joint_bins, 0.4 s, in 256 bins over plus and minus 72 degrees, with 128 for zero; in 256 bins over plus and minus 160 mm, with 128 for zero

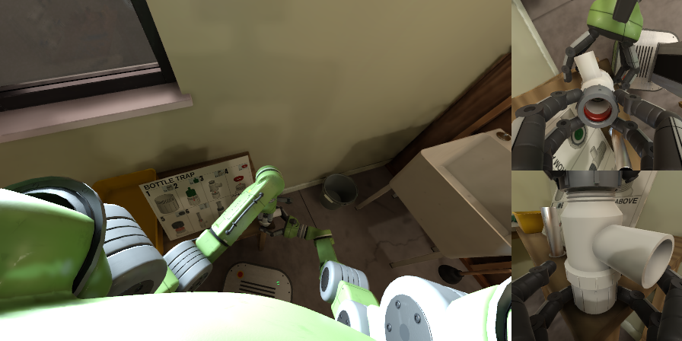R joints 7 -8 27 24 -123 98 102, 366 16 829, 19 97 -14, 98 -19 1, 98, tips 19 -56 146, 18 58 146, -18 29 144, -18 -35 147. L joints -32 -36 69 67 44 -125 79, 365 23 941, 1 0 -100, -100 -7 -1, 35, tips 19 27 146, 18 -24 146, -18 -21 146, -18 23 146. Torso joints 843. Base. Camera 98 13 1675, 52 10 -85, 19 -98 0

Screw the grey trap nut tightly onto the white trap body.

128 128 128 128 128 128 128 197 128 128 128 128 128 128 128 128 128 128 128 128 128 133 118 136 130 123 48 40 128 128 128 128 128 128 128 128 128 128 128 128 128 128 128 128
